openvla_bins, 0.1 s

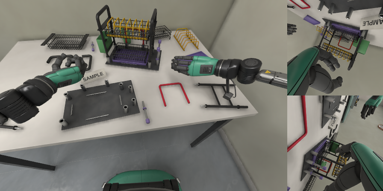R 190 -138 539, -18 -49 85, -98 18 -11, 96, tips 15 -12 123, 21 106 124, 4 106 125, -13 107 122, -28 104 102. L -262 -133 428, -23 -88 41, -79 -7 -60, 21, tips 16 -30 123, 23 -66 125, 6 -65 125, -9 -40 65, -21 -39 59. Base. Head -3 45. Camera 503, 1 -60 -80

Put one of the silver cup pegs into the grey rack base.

128 128 128 123 122 141 255 128 128 128 128 128 128 128 128 128 128 128 128 128 128 128 129 128 130 124 130 115 68 128 128 128 128 128 128 128 128 128 128 128 128 127 128 128 128 128 128 128 128
